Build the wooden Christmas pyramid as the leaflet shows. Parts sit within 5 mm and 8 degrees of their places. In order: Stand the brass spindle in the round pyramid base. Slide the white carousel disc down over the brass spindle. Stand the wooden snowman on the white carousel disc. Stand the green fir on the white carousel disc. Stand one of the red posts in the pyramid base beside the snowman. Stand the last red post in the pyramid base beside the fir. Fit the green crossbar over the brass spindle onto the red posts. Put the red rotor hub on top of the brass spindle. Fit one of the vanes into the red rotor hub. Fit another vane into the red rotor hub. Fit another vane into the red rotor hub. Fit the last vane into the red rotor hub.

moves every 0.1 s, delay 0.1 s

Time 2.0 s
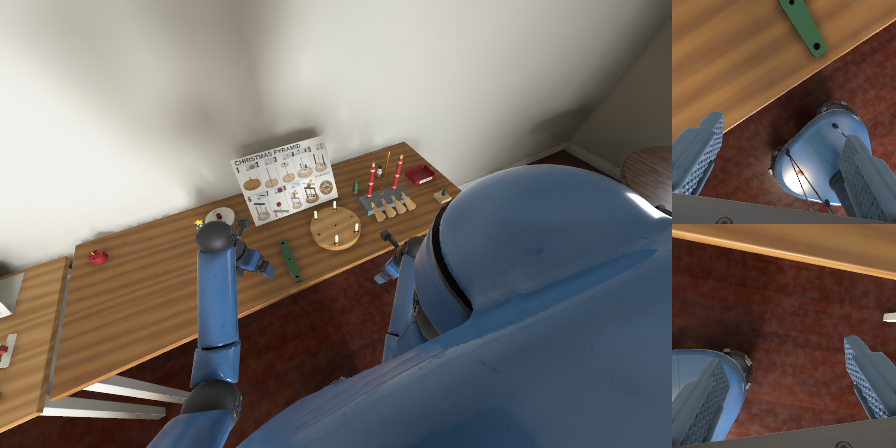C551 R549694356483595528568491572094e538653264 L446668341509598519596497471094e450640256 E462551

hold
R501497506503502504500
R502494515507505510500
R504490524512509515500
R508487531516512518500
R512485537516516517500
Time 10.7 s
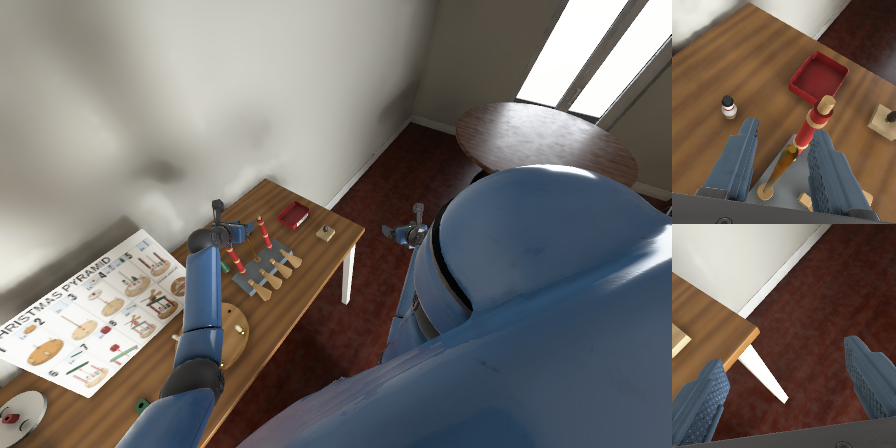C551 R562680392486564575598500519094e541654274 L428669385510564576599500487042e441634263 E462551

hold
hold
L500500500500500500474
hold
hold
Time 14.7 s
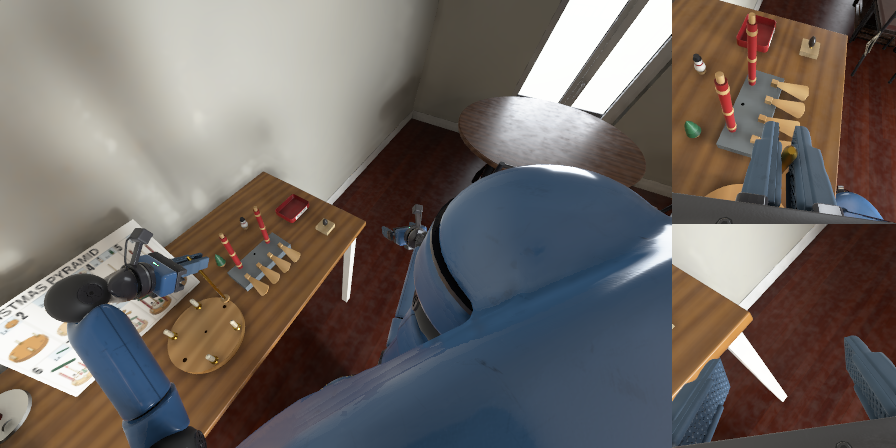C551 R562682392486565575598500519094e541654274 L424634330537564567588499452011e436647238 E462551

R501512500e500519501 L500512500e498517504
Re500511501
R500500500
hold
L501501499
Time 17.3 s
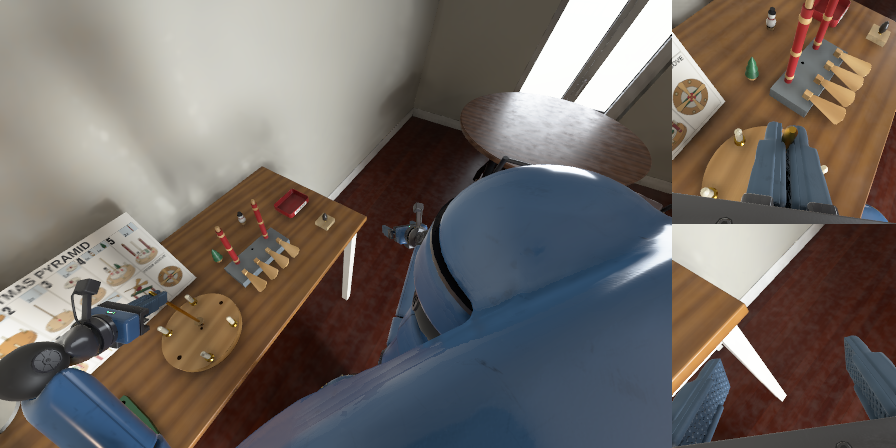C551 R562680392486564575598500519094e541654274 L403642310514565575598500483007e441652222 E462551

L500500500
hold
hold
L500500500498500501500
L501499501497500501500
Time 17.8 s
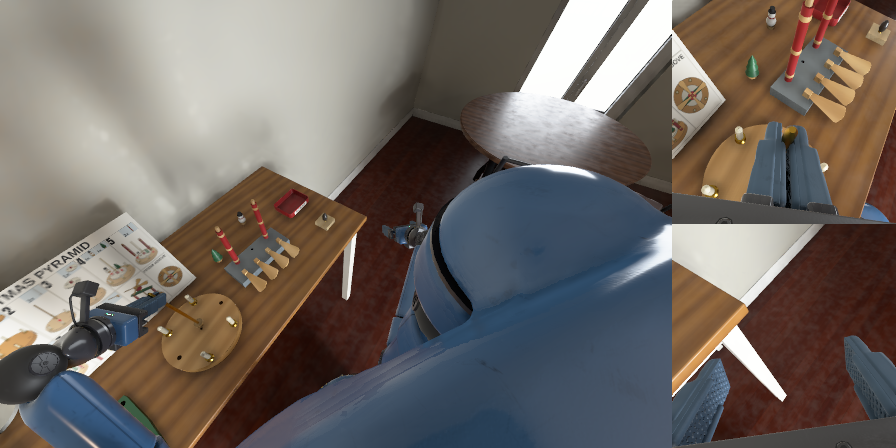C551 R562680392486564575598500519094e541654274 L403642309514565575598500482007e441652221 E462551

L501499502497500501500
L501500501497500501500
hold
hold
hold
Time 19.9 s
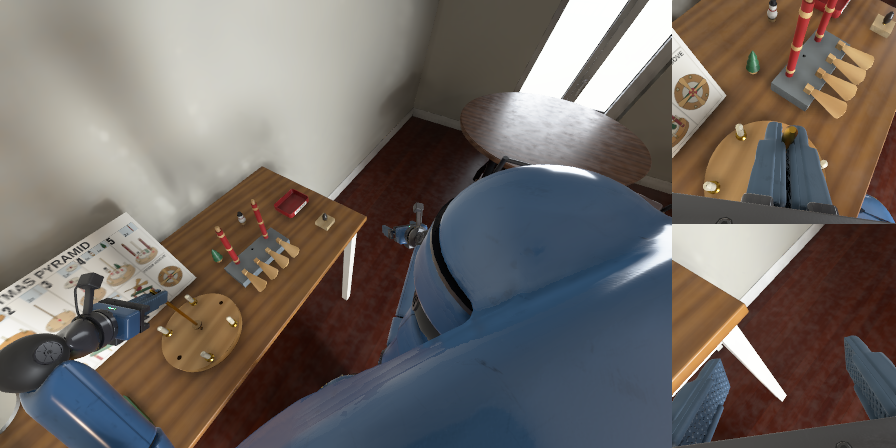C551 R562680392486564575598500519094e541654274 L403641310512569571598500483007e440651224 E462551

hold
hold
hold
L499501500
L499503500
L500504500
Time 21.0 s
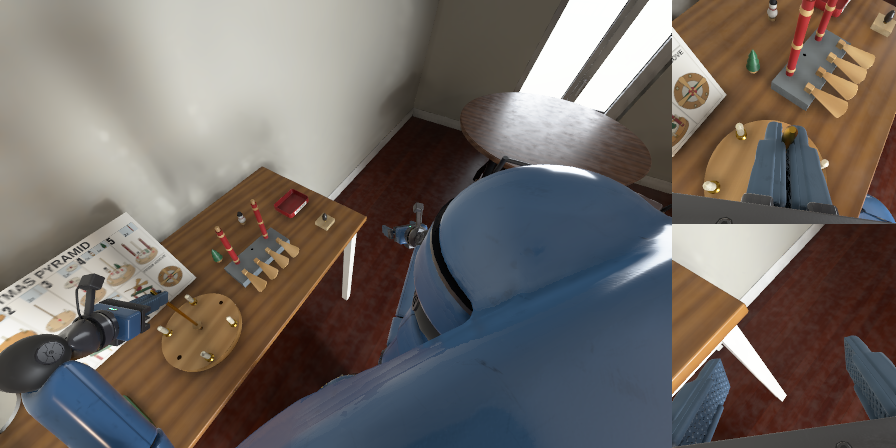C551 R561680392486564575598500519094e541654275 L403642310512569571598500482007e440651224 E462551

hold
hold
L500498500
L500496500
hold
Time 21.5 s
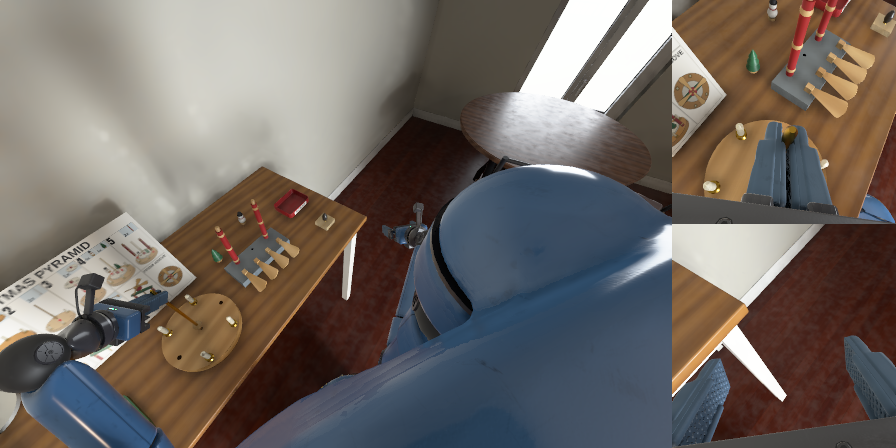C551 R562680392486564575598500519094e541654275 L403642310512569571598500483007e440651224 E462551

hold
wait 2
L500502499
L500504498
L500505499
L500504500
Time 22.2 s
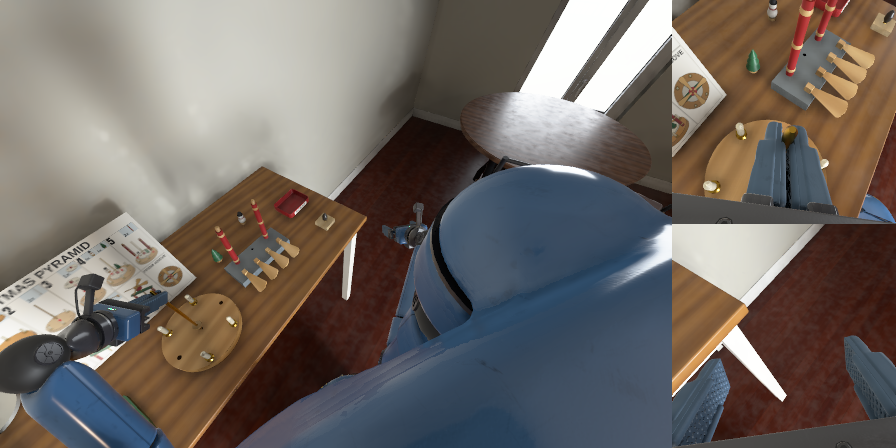C551 R562680392486564575598500519094e541654274 L403642310512569571598500482007e440651223 E462551

L500504500
L500504500
L500505500
L500504500
L500504499
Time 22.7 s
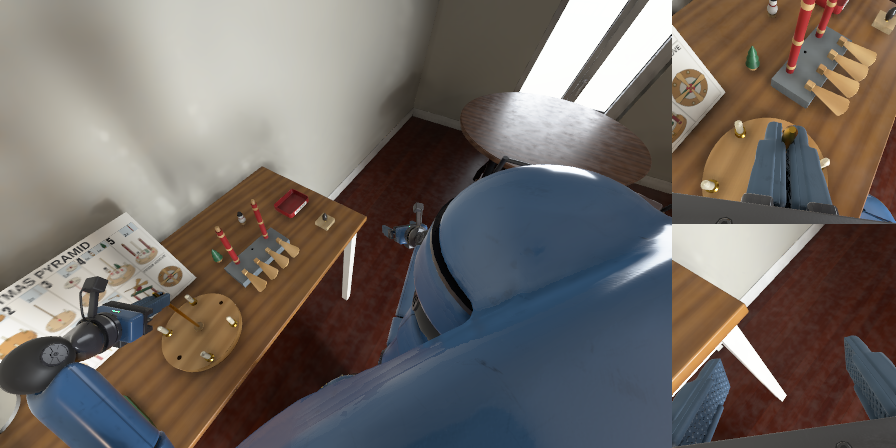C551 R562680392486564575598500519094e541654274 L403645310513569571598500482007e441652222 E462551

L500504500
L499504500
L500503500
hold
hold
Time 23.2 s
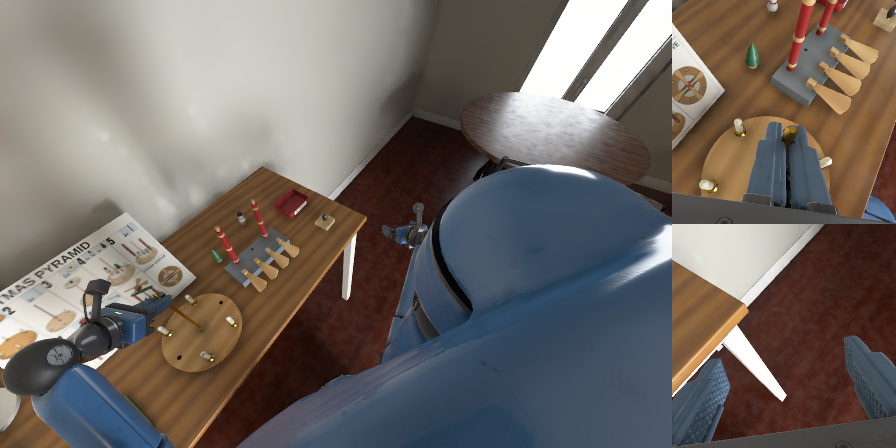C551 R562680392486564575598500519094e541654275 L403647310513569572598500482007e442652222 E462551

hold
L500500500
hold
hold
L500500500
L500500500500500500517
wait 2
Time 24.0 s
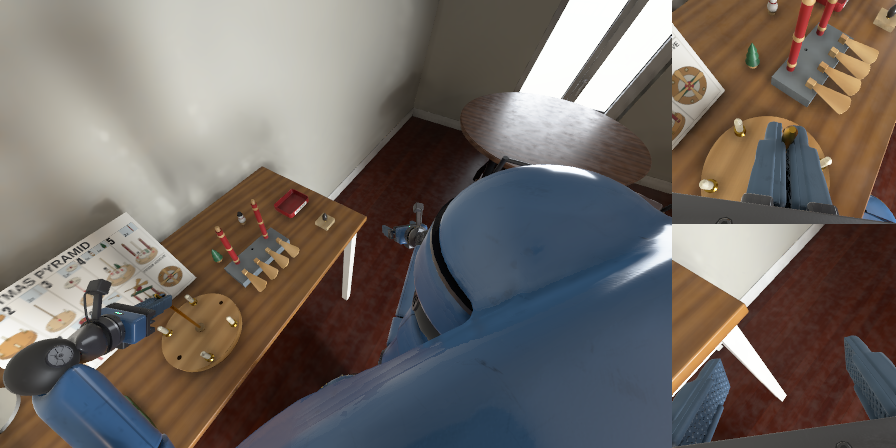C551 R562680392486564575598500519094e541654274 L403647310513569571598500482007e442652222 E462551

hold
hold
hold
hold
hold
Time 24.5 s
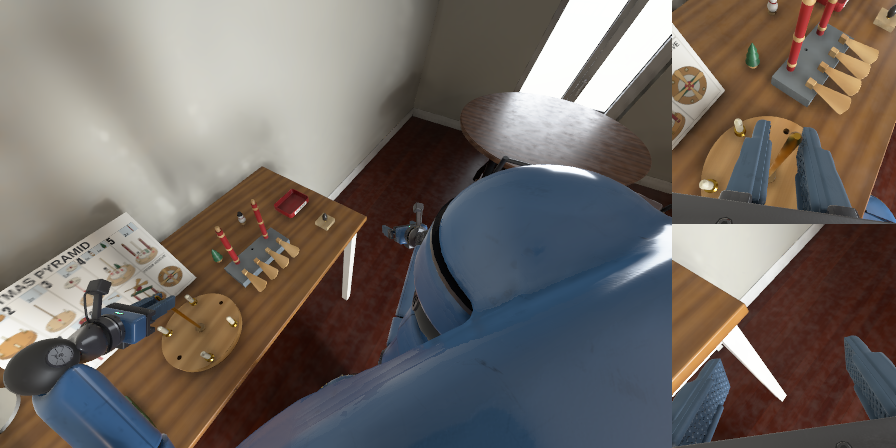C551 R562680392486564575598500519094e541654274 L403647310513569571598500482024e442652221 E462551

hold
E505500
E526502
E558504
E591507
E612509
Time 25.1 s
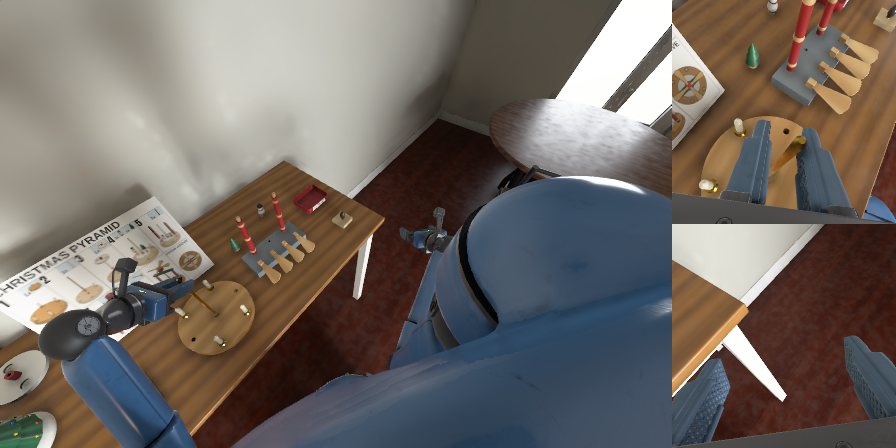C552 R584680382497564576600500504094e547654269 L416646324523569569595500468024e441652231 E471552

E616509
E602508
E571505
hold
hold
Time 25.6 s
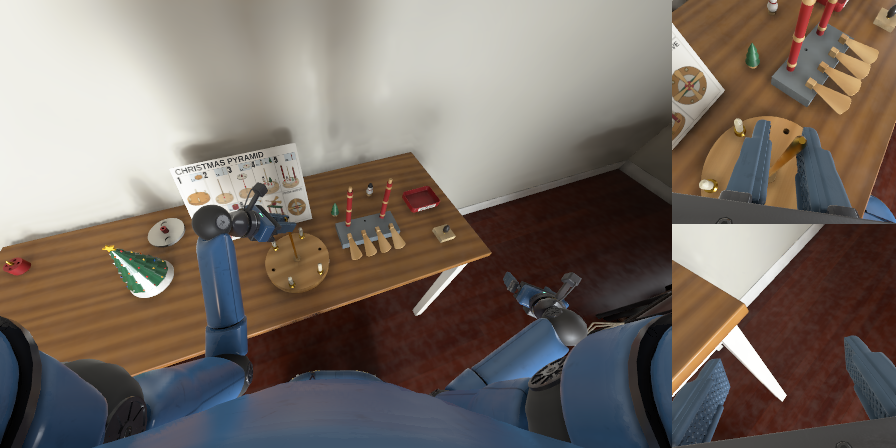C554 R650679322536564567588500453094e560653244 L476646357555569548566500424024e450651264 E501554

hold
hold
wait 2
L499499499
L493493495
L487486490
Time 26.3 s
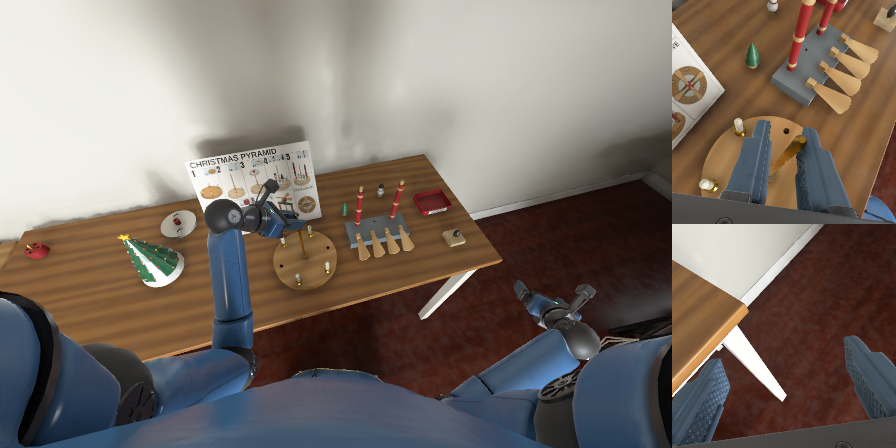C554 R653679317538564566587500450094e560653242 L479645358556569546563500422024e451651266 E503554

L485482488
L484483487
L478490488501499498500
L471498489503499497500
L463507489502498497500
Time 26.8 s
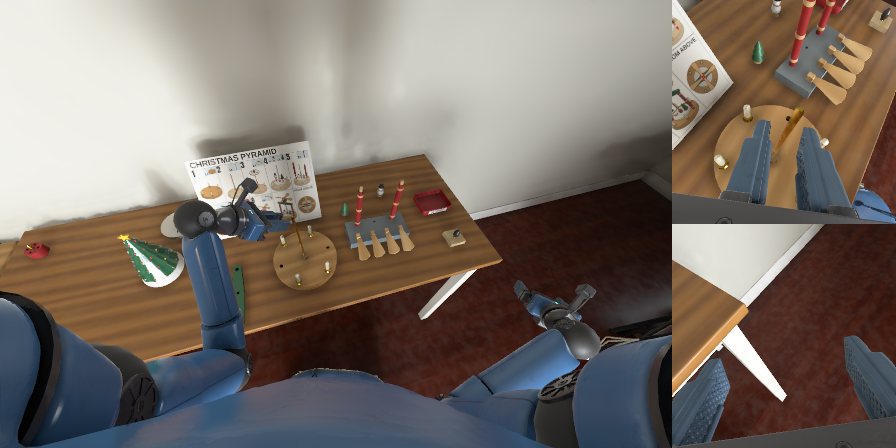C554 R653679317538564566587500450094e560653242 L468638351557567547564500423024e449651266 E503554

L457513489501497498500
L456517489500498500500
L459519490499499502500
L468517493
L477512496
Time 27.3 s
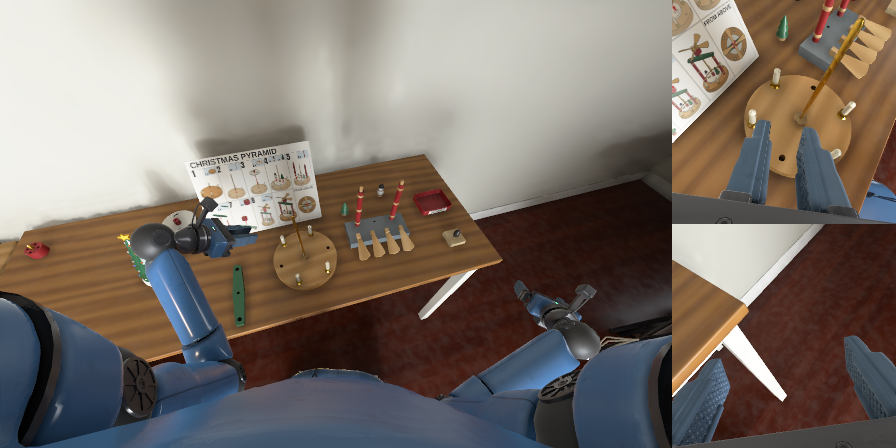C554 R653679317538564566587500450094e560653242 L446646346556566550566500425024e446652259 E503554

L488506498
hold
hold
hold
L500500500 B502500498
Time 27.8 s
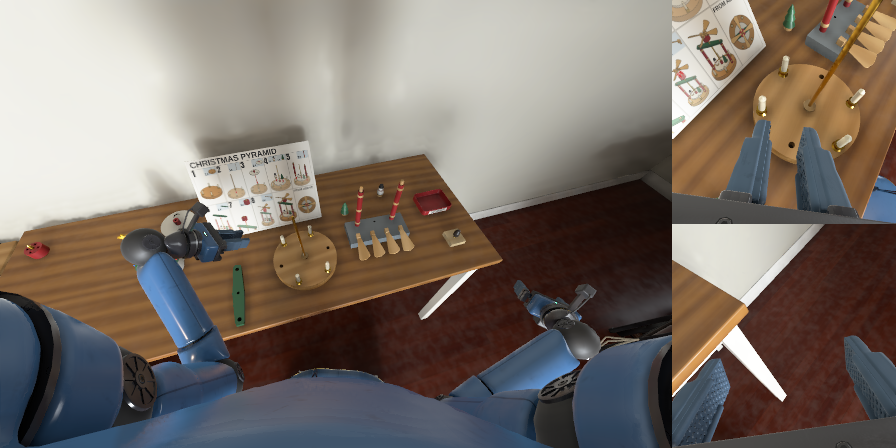C554 R653679317538564566587500450094e560653242 L442648345556566550566500425024e445652258 E503554

B507498493
B514496486
B522494479
B528493473
B532492468
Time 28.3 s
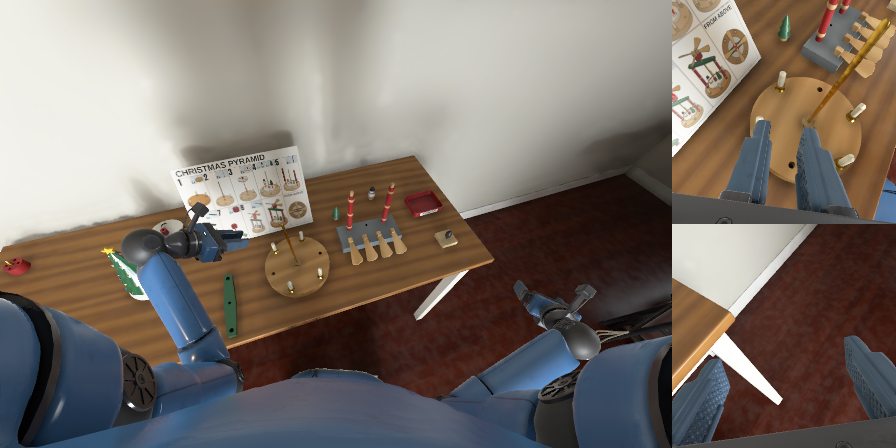C554 R653679318538564566587500450094e560653242 L442648345556566550566500425024e445652257 E503554

B535491465
B536490463
B536490464
B533490466
B530491469
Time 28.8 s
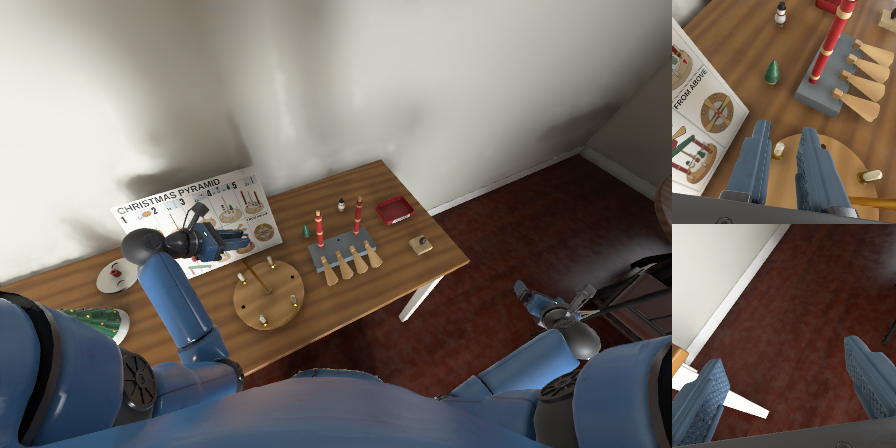C554 R653679317538564566587500450094e560653240 L442649345556566550566500425024e444652256 E503554

B525493474
B520496480
B513497487
hold
hold
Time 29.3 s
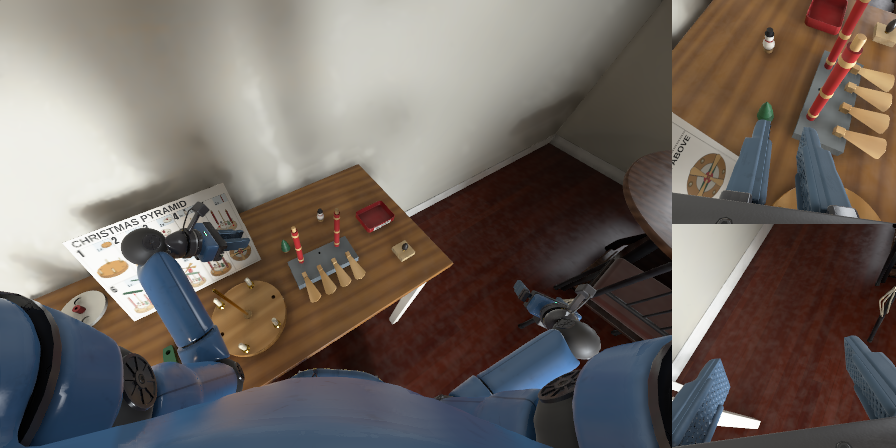C554 R653679317538565566587500450094e560653241 L442649344556567550566500425024e445652257 E503554

hold
hold
hold
hold
hold
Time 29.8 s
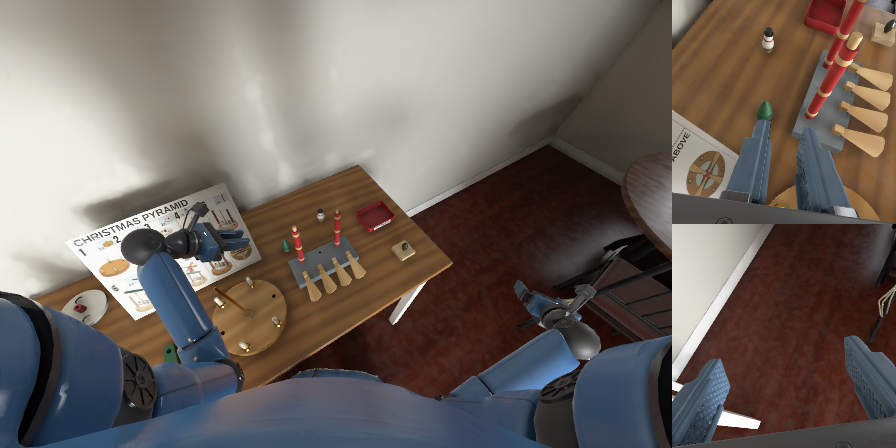C554 R653679317538564566587500450094e560653242 L442648345556566550566500425024e445652259 E503554

hold
hold
L488502493500495500500
L475505487501489499500
L466506483501485499500
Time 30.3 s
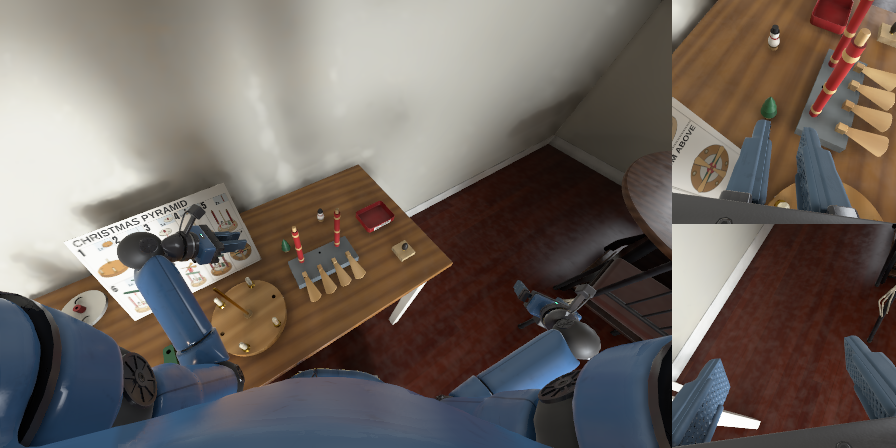C554 R653679317538564566587500450094e560653242 L438649343553566553570500429024e446652257 E503554

L461506481501483499503
L458506479501483500500
L457506479501482500506
L456505479500482500500
L456504479500482500509
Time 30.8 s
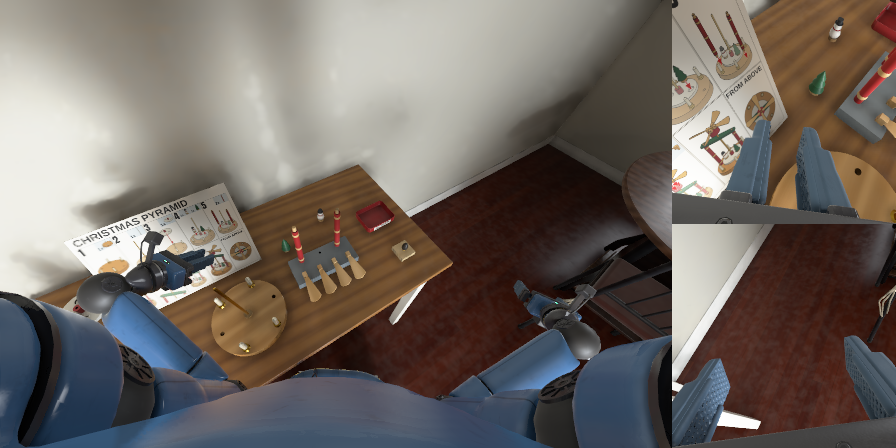C554 R653679317538564566587500450094e560653242 L416653332534564569589500455026e451653249 E503554

L455505478500482500500
L454505478500482500504
L453505479500482500500
L453506480500482500503
L452506481500482500500
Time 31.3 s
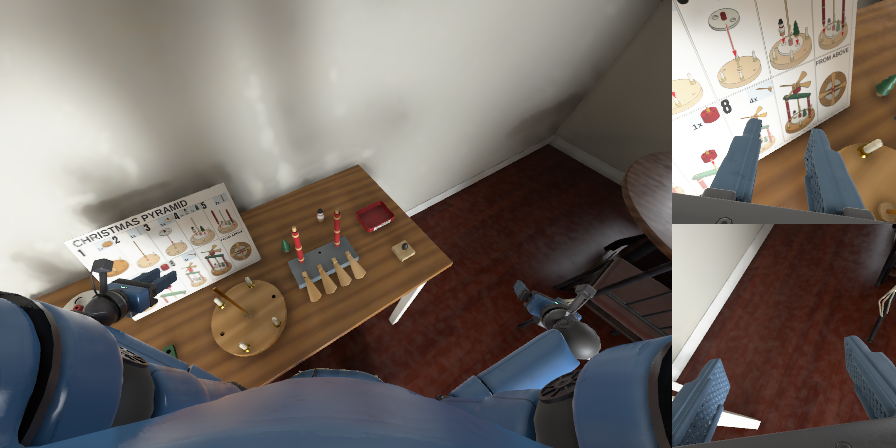C554 R653679317538564566587500450094e560653242 L391655320510563577599500487040e451653248 E503554

L452506482500482501503
L453507484500482501500
L453508485500482500503
L453509486500481500500
L453509487500481501500
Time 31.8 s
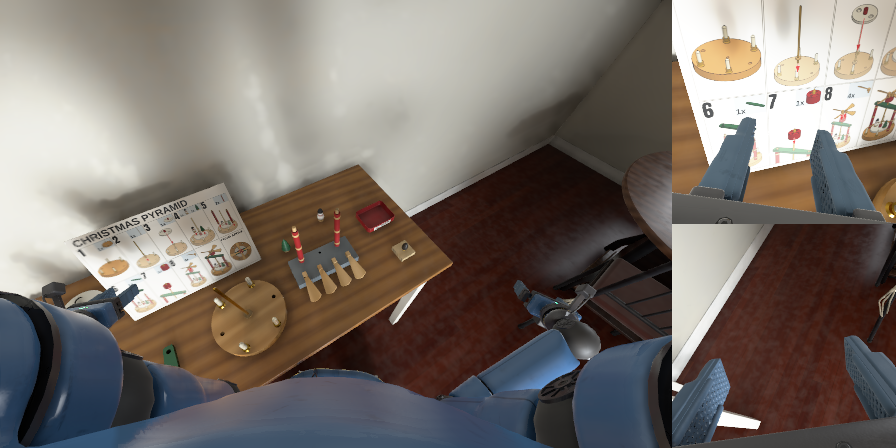C554 R653679317538564566587500450094e560653242 L365659311484563576598499521046e447653249 E503554

L454510490501482501500
L455511492501482501500
L456514493501482501500
L456515495501482501500
L457516498501481501500
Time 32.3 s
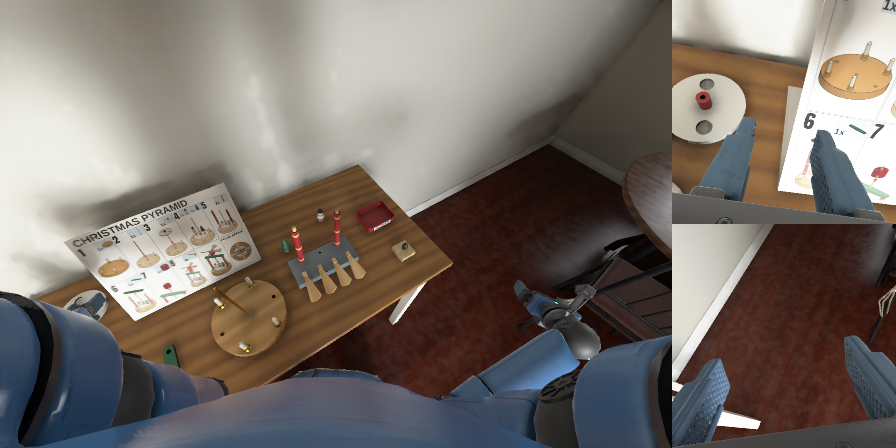C554 R653679317538564566587500450094e560653242 L340666305459562567585500553046e440652250 E503554

L458517500502481502500
L459520502502482502500
L459523505501482502500
L460527508501483503500
L464530511502485503500
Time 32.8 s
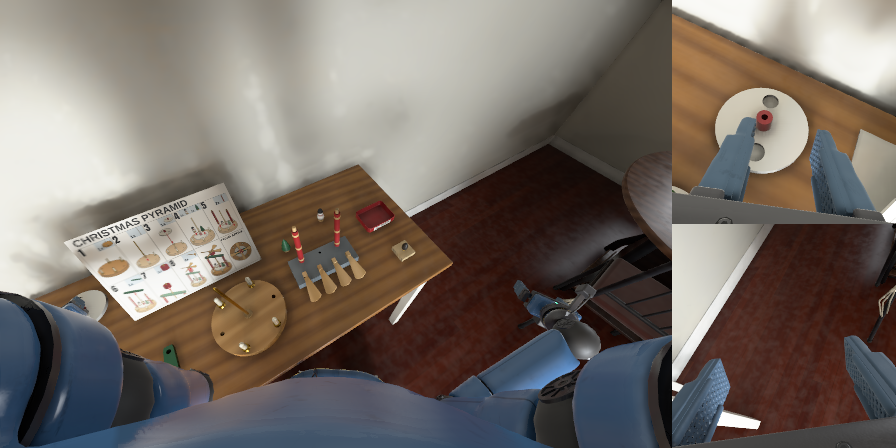C554 R653679317538564566587500450094e560653242 L319676305439559552565499576046e432650253 E503554

L473527510501489502500
L483521508500494501500
L493511506
L499503502
hold
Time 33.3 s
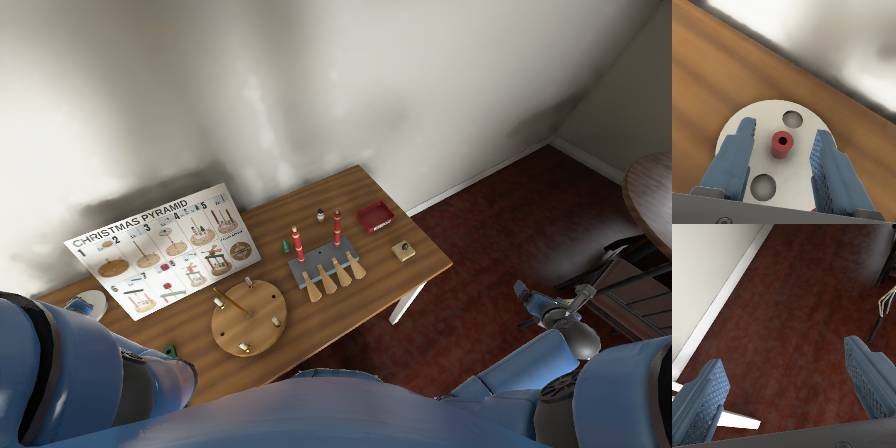C554 R653679317538564566587500450094e561653242 L307688309429556542551500586046e423648258 E503554

L500500500
hold
L499502501
L496509504
L492517507501500501500
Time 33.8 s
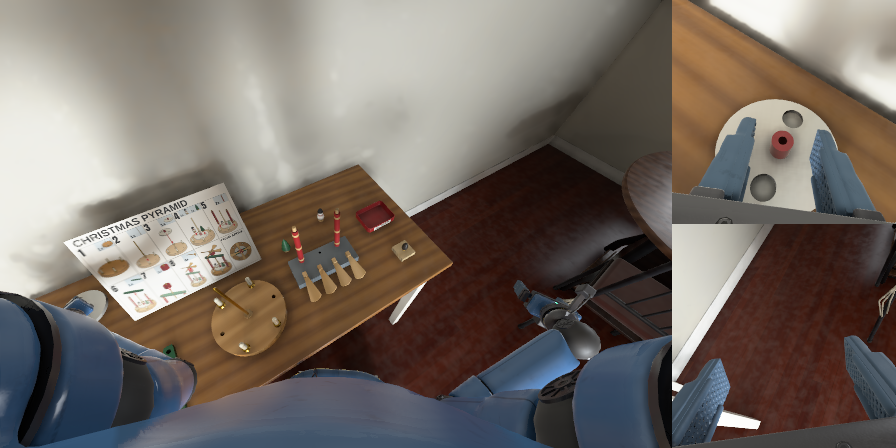C554 R653679317538564566587500450094e560653242 L306689310429556542551500586046e423647258 E503554

L492519506
L493516505
L494513504
L495510503
L498506501
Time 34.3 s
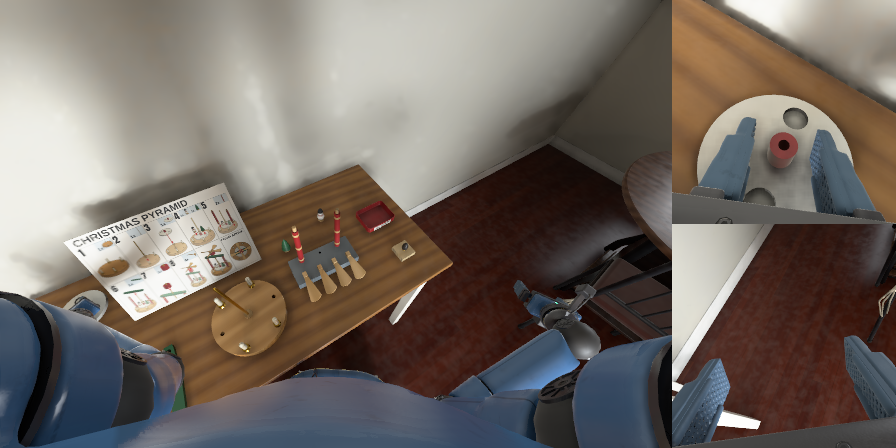C554 R653679317538564566587500450094e560653242 L302698313428555543551500586046e417645261 E503554

hold
hold
L501500500500500500460
L500500500500500500460
L500499500500500500460
L500499500500500500463
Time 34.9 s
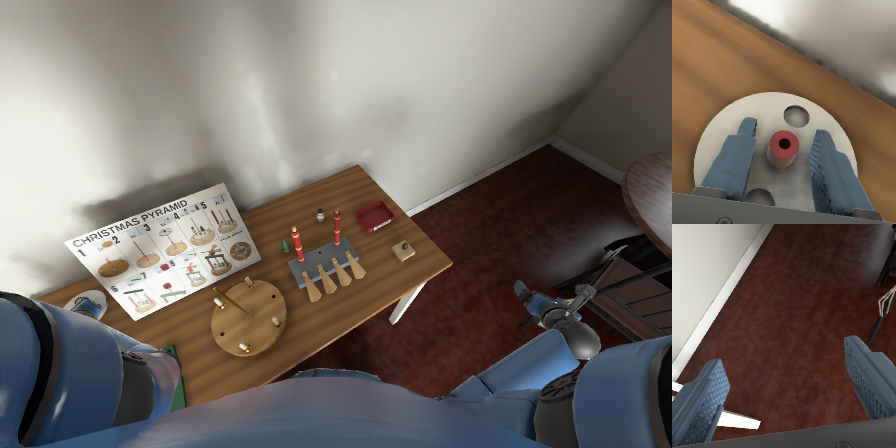C554 R653679317538564566587500450094e560653242 L302699313428555543551500586037e416644261 E503554

hold
hold
hold
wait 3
L500488499
L501473498499500499500
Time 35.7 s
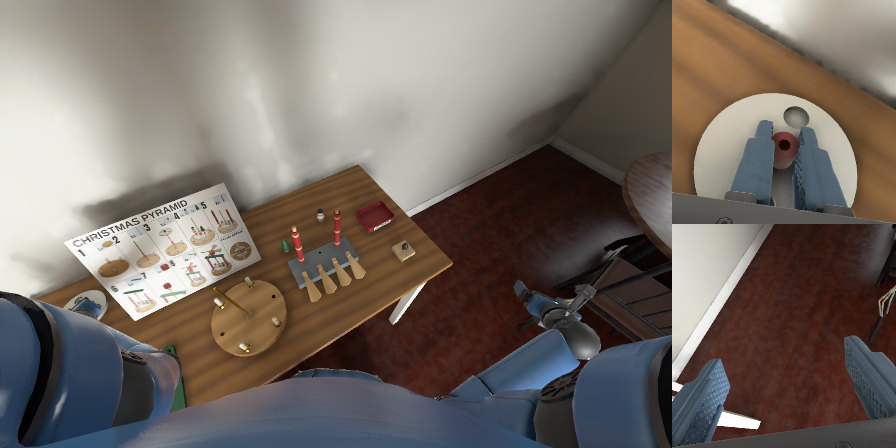C554 R653679317538564566587500450094e560653242 L302699313429555543551500586020e416644261 E503554

L505460494499502499500
L512453490499505498500
L518451486499507497500
L522453484498509497500
L527456484498510498500
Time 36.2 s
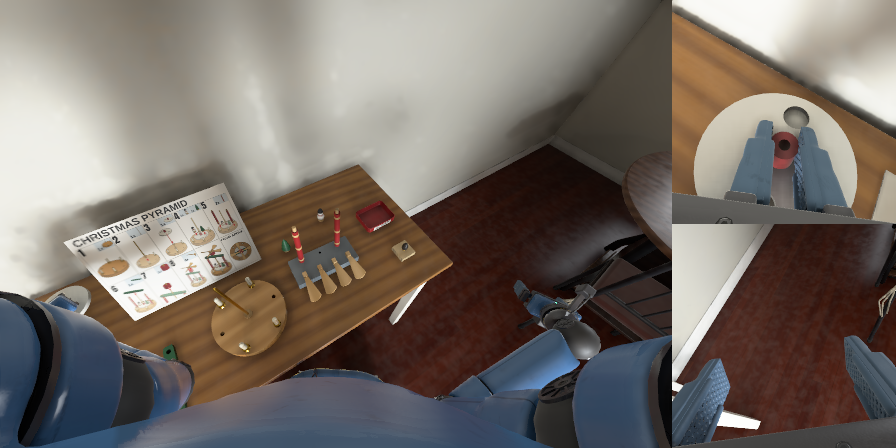C554 R653679317538564566587500450094e560653242 L308676308434559547558500582020e422647257 E503554

L531458486498511498500
L537462488498512498500
L541465492498514498500
L546469497499515499500
L549473502500515500500
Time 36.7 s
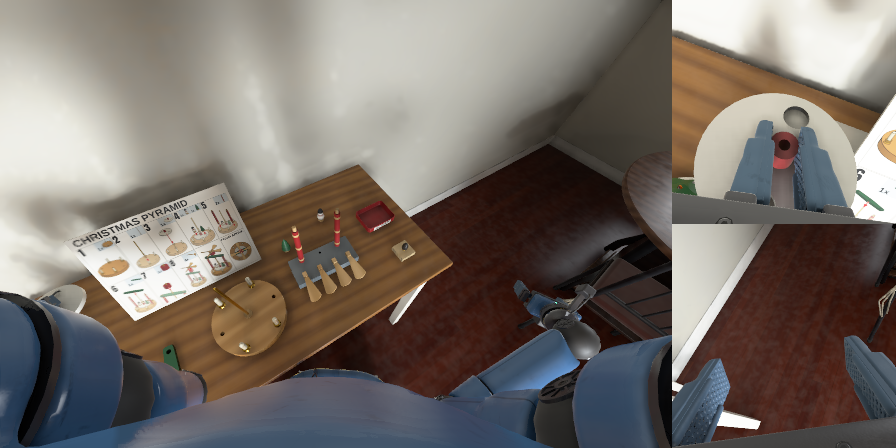C554 R653679317538564566587500450094e560653242 L328654302448563557574500567020e429650253 E503554

L551478508501515500500
L552481514502516500500
L553483520502517501500
L552485523503517501500
L551486526503518501500
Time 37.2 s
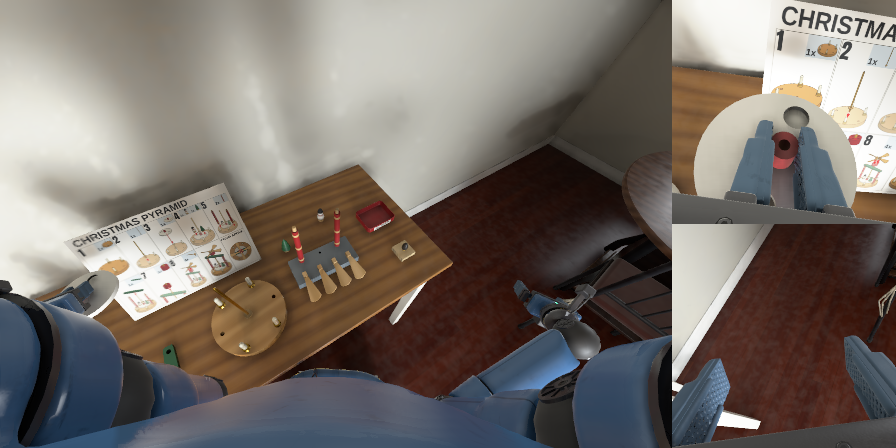C554 R653679317538564566587500450094e560653242 L356643308466561571590500543020e439652250 E503554

L549486529503518501500
L548486531503518500500
L548486531503518500500
L547485532503517500500
L546484533503517500500
